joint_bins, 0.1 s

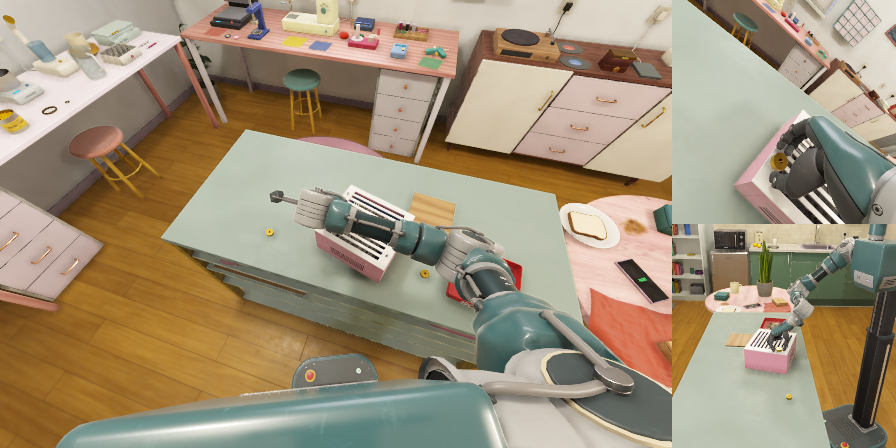R joints 44 22 -70 102 11 -97 90, 520 -14 134, 1 1 -100, 91 -42 0, 33, tips 15 21 124, 24 70 126, 6 68 125, -10 40 60, -21 40 55. Torso joints 832. Base. Head -5 58. Camera 122 -8 739, 53 -4 -85, -9 -100 0

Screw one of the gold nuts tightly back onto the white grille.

129 134 126 132 132 141 115 85 128 128 128 128 128 128 128 128 128 128 128 128 128 128 128 128 128 128 128 128 128
